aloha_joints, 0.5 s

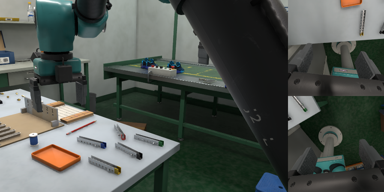R joints -16 21 93 -20 73 23, 588 -236 314, 0 0 -100, 0 -100 0, 94. L joints -8 26 93 -22 65 18, 624 291 240, 0 0 -100, 0 -100 0, 94. Camera 54 479 420, 76 -59 -27, -61 -79 3
[-0.134, 0.457, 1.620, -0.383, 1.140, 0.307, 1.00, -0.277, 0.369, 1.617, -0.352, 1.273, 0.401, 1.00]

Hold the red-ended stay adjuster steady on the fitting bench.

[-0.116, 0.475, 1.580, -0.326, 1.124, 0.281, 0.42, -0.294, 0.412, 1.597, -0.371, 1.235, 0.455, 0.41]
